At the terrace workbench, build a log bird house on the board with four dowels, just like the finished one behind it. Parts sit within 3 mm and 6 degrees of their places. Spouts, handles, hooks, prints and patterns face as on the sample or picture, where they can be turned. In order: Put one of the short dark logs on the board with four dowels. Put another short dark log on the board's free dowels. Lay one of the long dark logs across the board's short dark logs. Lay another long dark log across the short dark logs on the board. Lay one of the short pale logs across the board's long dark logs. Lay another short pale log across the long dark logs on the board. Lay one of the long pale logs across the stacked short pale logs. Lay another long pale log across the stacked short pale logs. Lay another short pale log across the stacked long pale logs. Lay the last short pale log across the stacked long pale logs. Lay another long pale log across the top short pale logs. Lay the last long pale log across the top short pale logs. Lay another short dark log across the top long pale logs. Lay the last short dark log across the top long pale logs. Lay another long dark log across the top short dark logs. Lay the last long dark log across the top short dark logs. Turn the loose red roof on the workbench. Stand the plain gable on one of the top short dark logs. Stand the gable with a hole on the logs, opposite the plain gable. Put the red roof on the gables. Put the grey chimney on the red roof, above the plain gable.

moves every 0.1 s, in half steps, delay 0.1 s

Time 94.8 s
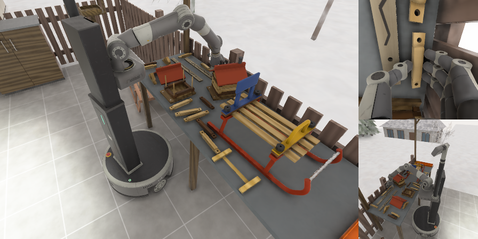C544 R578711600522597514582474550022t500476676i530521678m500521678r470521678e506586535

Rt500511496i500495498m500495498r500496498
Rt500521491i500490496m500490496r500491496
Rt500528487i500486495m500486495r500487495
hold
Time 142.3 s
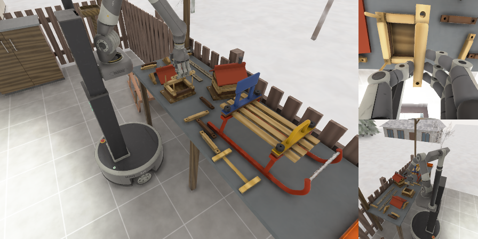C544 R500670531501600496552496415018t500480674i530521677m500521677r470521677e435527528

hold
R500502500
R500510500
R500520500
R500530500
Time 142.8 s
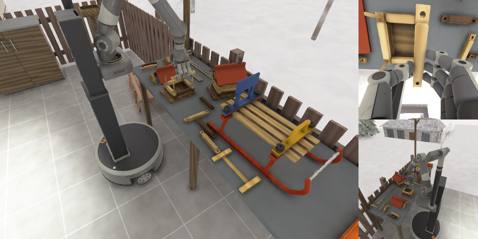C544 R500671531501600496552496415018t500480674i530521677m500521677r470521677e435527528

R500538500500498498500t500521491i500486495m500486495
R500542500e529518492
R500542500e531518492
R500552500e543524498
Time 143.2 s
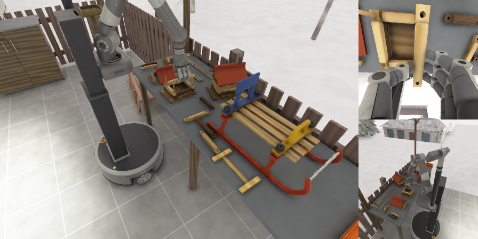C544 R500679531501600496553496415018t500480674i530521677m500521677r470520677e441530527

R500566500e552532501
R500568498e552536503
R500558498e544534504
R500538498e530524504
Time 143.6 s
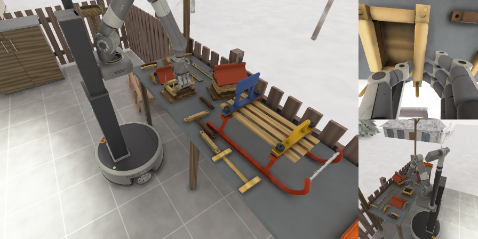C544 R500693531501600496553497415018t500480674i530521677m500521677r470520677e452537527

R502522498e518514503
R500510498e508508501
R500504498e502502500
Re502502500
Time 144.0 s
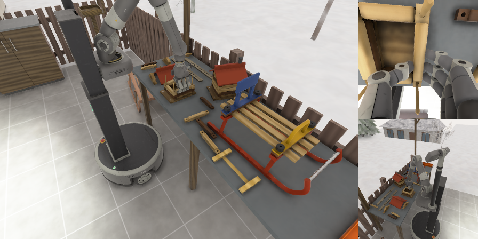C544 R500698531501600496552496415017t500480674i530521677m500520677r470520677e456540527

hold
Rt500516494i500490497m500490497r500490497
Rt500506498i500497499m500497499r500497499
Rt500499500i500501500m500501500r500501500
Rt500498500i500502500m500502500r500502500
Rt500497500i500503500m500503500r500503500
Ri500503500m500503500r500503500
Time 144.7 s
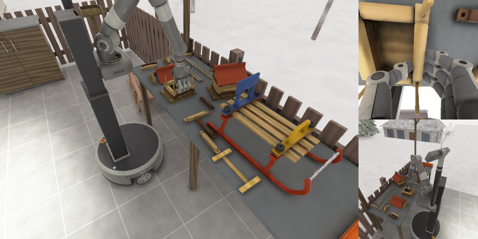C544 R500699531502600496552496415022t500477675i530522677m500522677r470522677e457540527

Ri500502500m500502500
Ri500500499
Ri500499500
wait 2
R500488500t500493500i500506500m500506500r500506500
R500474502t500492501i500507501m500507501r500507501
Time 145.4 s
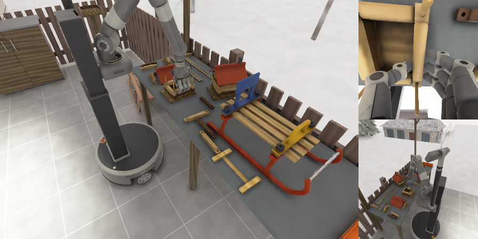C544 R501699530501600496552496415026t500475675i530524677m500524677r470524678e457541527

R499454508t500492501i500507501
R501436520r500503500
R502424543
R503422563m500501500r500501500
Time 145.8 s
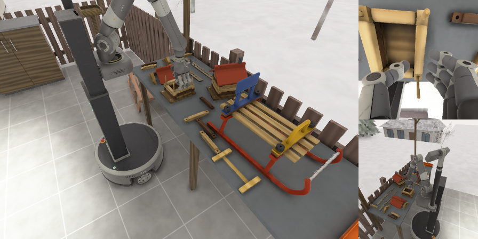C544 R501689532502600496552496415040t500468676i530530678m500531678r470531678e449535528

R505430577502500500500
R506444588
R507464596502502498500
R510484604e504504529
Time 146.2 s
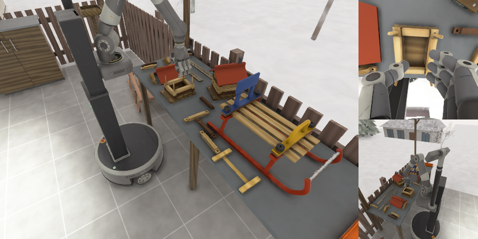C544 R501674549502600497552496415041t500467676i530531678m500531678r470531678e439529534

R507496608502500498500
R507500608
R505502608504500499500
R507504608
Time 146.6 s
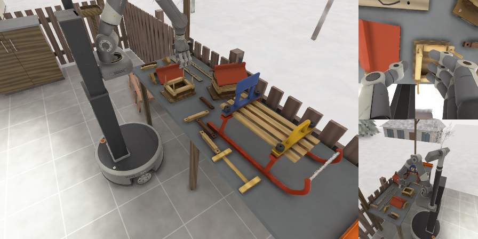C544 R503671572503600498552496414041t500467676i530531678m500531678r470531678e441530542

R507510606502500498500
R507516606503502496500
R506518604505502497500
R506518604
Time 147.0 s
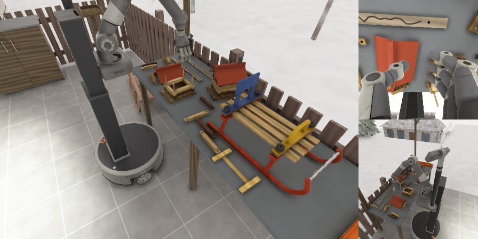C544 R505674596505600499551497414041t500467676i530531678m500531678r470531678e446535553

R508520604
R507522606503500496500e525538552
R507520606505500497500e521540551
R506518604e515542555
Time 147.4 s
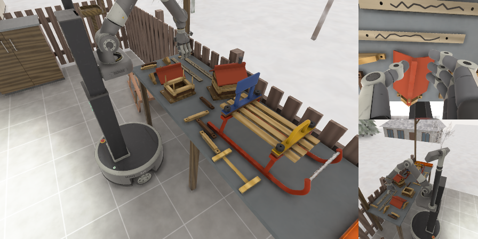C544 R506678619506600501551497414041t500467676i530531678m500531678r470531678e451543565

R506520604505500497500e512546558
R505520606e510548560
R507520606503500496500e508554560
R507520606503500496500
